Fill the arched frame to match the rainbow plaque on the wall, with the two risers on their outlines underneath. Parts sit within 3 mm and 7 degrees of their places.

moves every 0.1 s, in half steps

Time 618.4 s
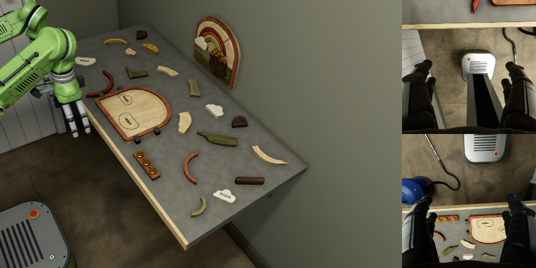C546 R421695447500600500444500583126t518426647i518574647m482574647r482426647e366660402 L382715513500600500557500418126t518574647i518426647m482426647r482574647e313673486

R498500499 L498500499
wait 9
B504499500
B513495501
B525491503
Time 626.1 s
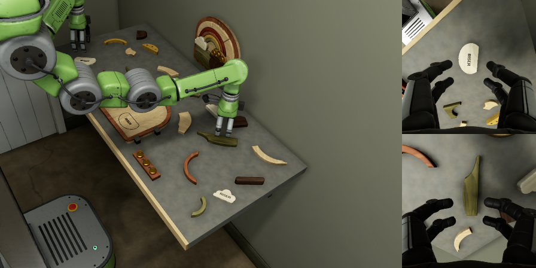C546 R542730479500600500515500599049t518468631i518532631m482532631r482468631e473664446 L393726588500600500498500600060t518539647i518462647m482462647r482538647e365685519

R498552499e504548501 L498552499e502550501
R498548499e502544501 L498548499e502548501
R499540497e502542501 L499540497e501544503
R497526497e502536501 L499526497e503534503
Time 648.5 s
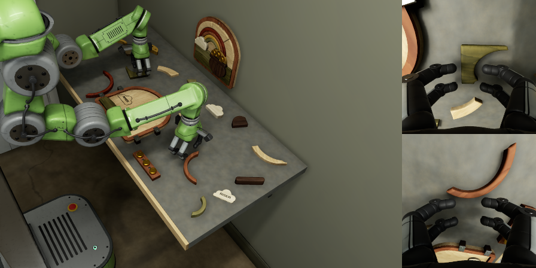C546 R512738456499600501444500417040t518472630i518528631m482528630r482472630e439683428 L457741571500600500462500592040t518528631i518472631m482472631r482528631e396693526

R595498400499486497500
R593498397499486497500e570476482
R591498396499484497500e574472477
R587498397499486497500e575472473
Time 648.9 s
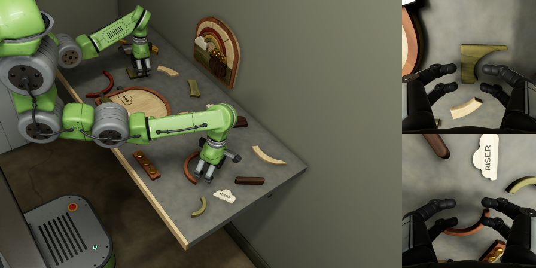C546 R532738434499600501453500412040t518472630i518528631m482528630r482472630e454678424 L457741571500600500462500592040t518528631i518472631m482472631r482528631e396692526

R573502407499488497500
R559504421499490497500
R540512446499492497500
R524518468
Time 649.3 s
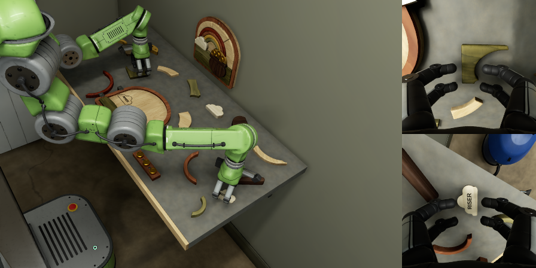C546 R544740419499600500459500409040t518472630i518528631m482528630r482472630e466674418 L458741571500600500462500592040t518528631i518472631m482472631r482528631e396693526

R510512484499498497500
R501502496
hold
hold
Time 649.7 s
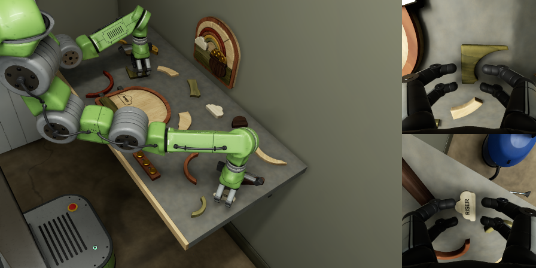C546 R545741417500600500460500409040t518472630i518528631m482528630r482472630e468674418 L457741571500600500462500592040t518528631i518472631m482472631r482528631e396693526

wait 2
L497500501
R495498502 L497500503
L495498502
L496498501
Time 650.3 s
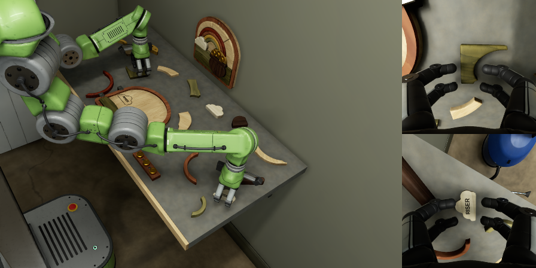C546 R545742418500600500459500409040t518472630i518528631m482528630r482472630e467675418 L457741571500600500462500592040t518528631i518472631m482472631r482528631e396693526

hold
hold
L496502499491500495500
L496508499484498492500
